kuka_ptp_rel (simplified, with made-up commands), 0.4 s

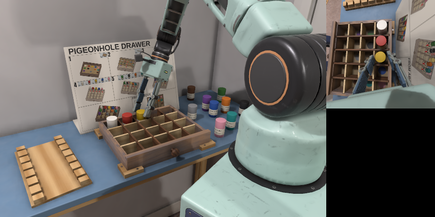R joints 29 59 -8 73 32 66 42, 543 -213 78, 3 45 -89, 100 -7 -1, 46. Torso joints 405. Camera -44 377 489, 57 -69 -44, -76 -65 2

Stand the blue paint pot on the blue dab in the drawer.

PTP_REL {A1 0.58, A2 -5.08, A3 -1.51, A4 1.16, A5 -2.63, A6 2.74, A7 -1.10}
GRIP(51.8)
